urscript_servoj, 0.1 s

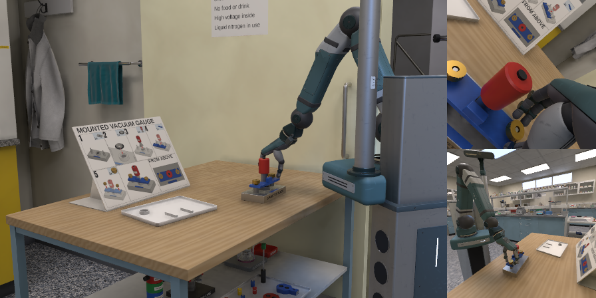R joints -34 16 139 -12 -8, 410 246 74, 5 -6 -100, 77 64 0, 34, tips 13 23 124, 24 72 125, 6 71 125. Torso joints 609. Base. Camera -1207 927 455, 94 -29 -16, -30 -96 -1
servoj([-0.5883, 0.2808, 2.4221, -0.2118, -0.1353])
rq_move(166)
set_thumb([0.013, 0.023, 0.124])
set_index([0.024, 0.072, 0.125])
set_middle([0.006, 0.071, 0.125])
set_torso([0.609])
set_base([0.000, 0.000, 0.0000])

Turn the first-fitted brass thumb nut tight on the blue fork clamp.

servoj([-0.5875, 0.2814, 2.4216, -0.2118, -0.1429])
rq_move(162)
set_thumb([0.015, 0.022, 0.124])
set_index([0.024, 0.071, 0.125])
set_middle([0.006, 0.072, 0.125])
set_base([0.000, 0.000, -0.0004])
